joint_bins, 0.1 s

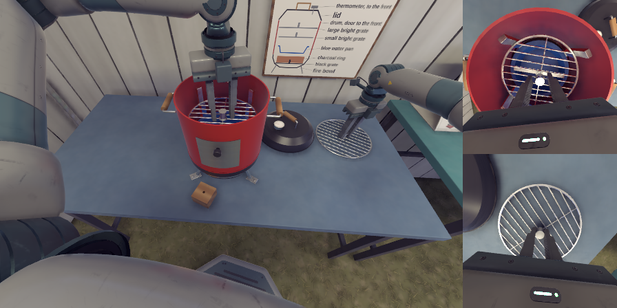R joints 88 26 -105 51 -81 76 -5, 786 -292 22, 0 0 -100, 50 -87 0, 21. L joints 114 38 -100 117 109 -86 -73, 508 158 246, 0 0 -100, 50 -87 0, 40. Torso joints 582. Camera 128 21 580, 59 17 -79, 28 -96 0

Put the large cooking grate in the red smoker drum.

131 129 128 130 128 131 127 0 130 128 130 126 131 125 127 80 128
